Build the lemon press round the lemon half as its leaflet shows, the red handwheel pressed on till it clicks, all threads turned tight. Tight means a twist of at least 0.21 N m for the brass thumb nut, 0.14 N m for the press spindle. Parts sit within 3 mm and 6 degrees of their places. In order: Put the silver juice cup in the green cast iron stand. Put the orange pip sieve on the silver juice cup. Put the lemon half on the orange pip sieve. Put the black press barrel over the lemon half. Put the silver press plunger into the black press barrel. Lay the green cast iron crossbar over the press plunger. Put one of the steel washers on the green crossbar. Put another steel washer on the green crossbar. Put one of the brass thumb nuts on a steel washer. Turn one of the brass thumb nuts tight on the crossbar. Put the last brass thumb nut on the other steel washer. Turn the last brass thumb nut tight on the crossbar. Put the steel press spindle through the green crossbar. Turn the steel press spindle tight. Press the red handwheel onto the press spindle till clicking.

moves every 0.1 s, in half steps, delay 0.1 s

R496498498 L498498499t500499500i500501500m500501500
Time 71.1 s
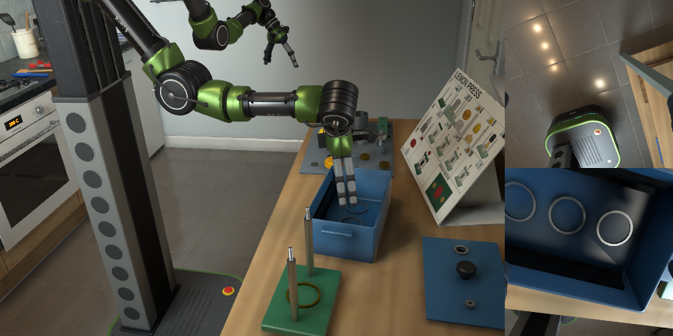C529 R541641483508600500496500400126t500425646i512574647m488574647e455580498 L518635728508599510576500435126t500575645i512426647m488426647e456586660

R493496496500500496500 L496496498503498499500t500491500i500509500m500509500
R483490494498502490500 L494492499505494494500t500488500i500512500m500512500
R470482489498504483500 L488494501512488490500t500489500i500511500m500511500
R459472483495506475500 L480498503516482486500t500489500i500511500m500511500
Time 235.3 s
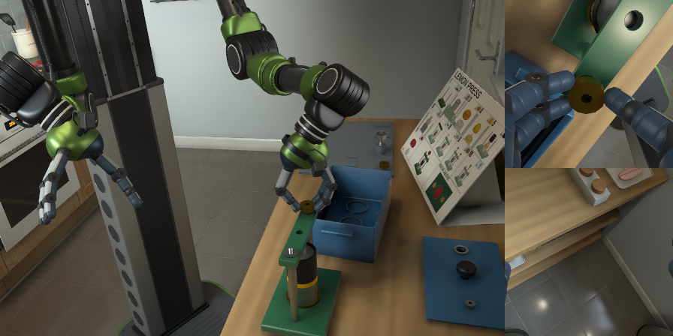C529 R429595404529571436432468434126t500425646i512574647m488574647e387589504 L516627442500600500404500471023t500521644i512481645m488480646e493573525

L500498504498368499500t500500499
L501498503498364499500i500502500
L500498500498364499500t500501501i500499501m500499501
L502498501498364499500t500495500i500502500m500503500
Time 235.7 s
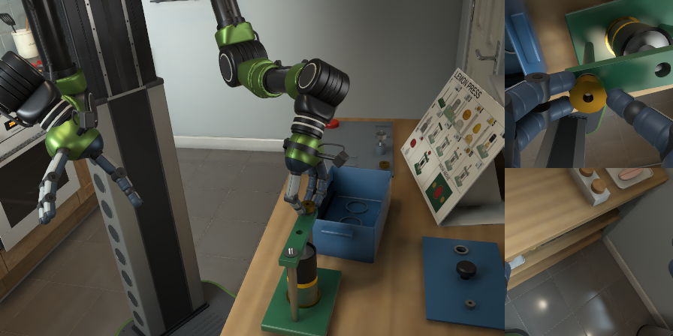C529 R429595404529571436432468434126t500425646i512574647m488574647e387589504 L516627443500600501447501415024t500522643i512481645m488481645e488579533

L500500500496380498500t500488497i500508498m500509498
L500498500496458498500t500479491i500516494m500516494
L497498501498544499500t500476488i500519492m500519492
L498500504500608500500t500478490i500519493m500519493
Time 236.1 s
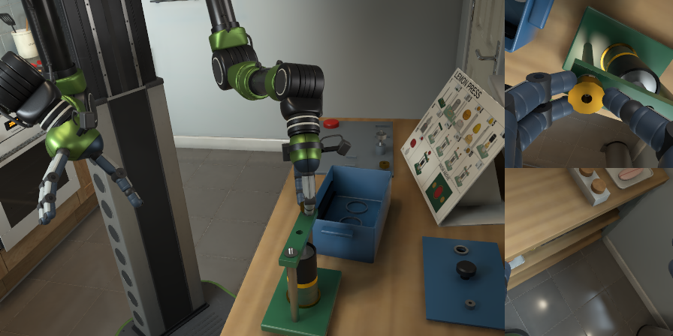C529 R429595404529571436432468434126t500425646i512574647m488574647e387589504 L516627442500600500496500400019t500519643i512482645m488482645e482583539

L498498504500630500500t500485495i500513496m500513496
L498498504497636501500t500482493i500515495m500515495
L498498504499638502500
L498498504499638502500t500483493i500513495m500513495
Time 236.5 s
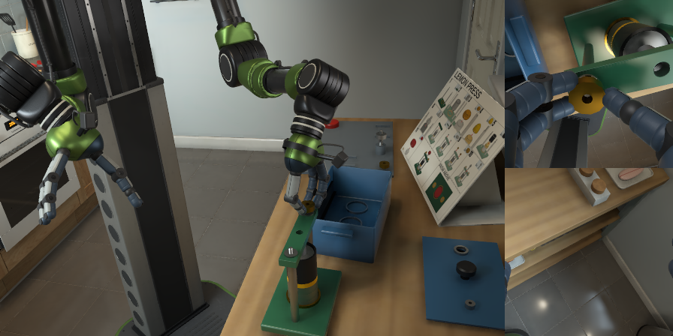C529 R429595404529571436432468434126t500425646i512574647m488574647e387589504 L516627443501600500429501430019t500519643i512483645m488483645e488579533

L498498504501622503500t500489496i500508497m500509497
L498498504501544503500t500496499i500503499m500503499
L499498502501458503500t500501500i500499500m500499500
L499498502499394502500t500502500i500498500m500498500
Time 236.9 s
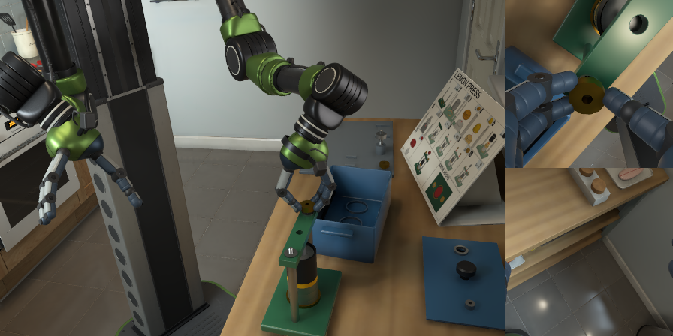C529 R429595404529571436432468434126t500425646i512574647m488574647e387589504 L516627443500600500403500476020t500520644i512482645m488482646e493572524

L501498503499370502500
L500500504499364502500
L501498503498364499500t500502501i500499501m500499501
L500498500498366499500t500497500i500502500m500503500
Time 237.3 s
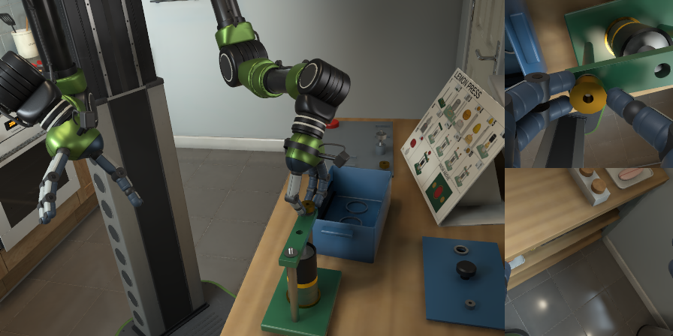C529 R429595404529571436432468434126t500425646i512574647m488574647e387589504 L516627443500600500447500415024t500522644i512481645m488480646e488579533

L500498500498382499500t500491498i500507498m500507498
L499498502498458499500t500481493i500514495m500515495
L496498503498544499500t500475488i500520492m500521491
L496498503498606499500t500479490i500517493m500518493
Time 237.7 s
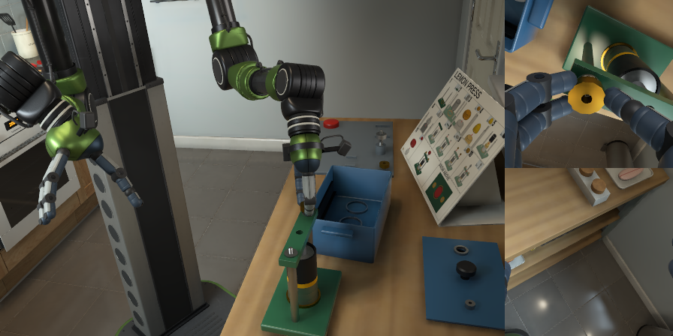C529 R429595404529571436432468434126t500425646i512574647m488574647e387589504 L516627442500600500496500400020t500520644i512482645m488482646e482583539

L496498503498630499500t500483493i500514495m500514495
L498498504498636499500t500481493i500516495m500515495
L498498504499638502500
L498498504499636502500t500483493i500514495m500514495
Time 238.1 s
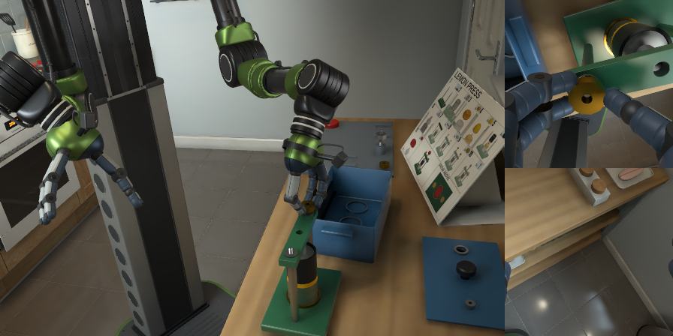C529 R429595404529571436432468434126t500425646i512574647m488574647e387589504 L516627443501600499428501430020t500520644i512483646m488483646e488579533

L498498504501622503500t500488496i500509497m500509497
L498498504501544503500t500496499i500503499m500503499
L499498502501456503500t500501500i500499500m500499500
L501498503500392500500t500502500i500498500m500498500
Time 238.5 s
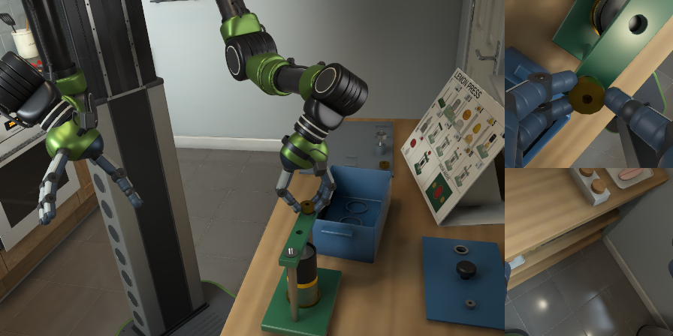C529 R429595404529571436432468434126t500425646i512574647m488574647e387589504 L516627443500600499403500477021t500520644i512482646m488481646e493572524

L500498504500370500500
L498498504500366500500
L499498502497364501500t500501502i500497501m500498501
L500498500498364499500
